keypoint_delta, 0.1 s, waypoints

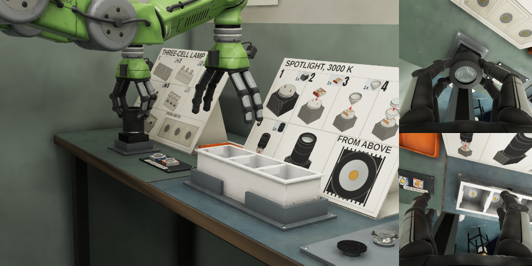R 61 185 1171, 1 100 5, 73 3 -68, 126, tips 18 -74 147, 18 74 147, -18 74 147, -18 -74 147. L -178 242 1483, 0 100 0, 87 0 -49, 42, tips 20 29 145, 18 -29 146, -18 -28 146, -18 29 146. Camera 346, 0 20 98, 100 -1 0

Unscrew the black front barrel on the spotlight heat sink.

R500500499499500501499500501 L499500500488500505514500494t499493498i500511497m501511497r501489497
